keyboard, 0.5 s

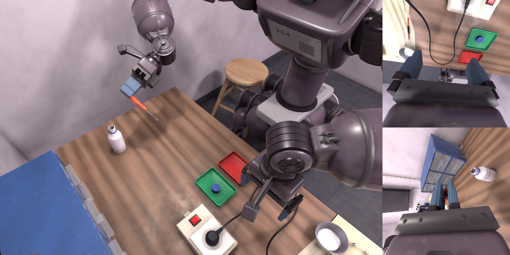R -195 458 546, -61 33 -72, -26 78 57, 11. L 157 497 237, 0 100 -1, -64 0 76, 94. Camera 1405, -1 75 66, 100 2 0

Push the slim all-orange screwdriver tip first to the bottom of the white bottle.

R> a45 r27 s20 i14 q9 j39 x10
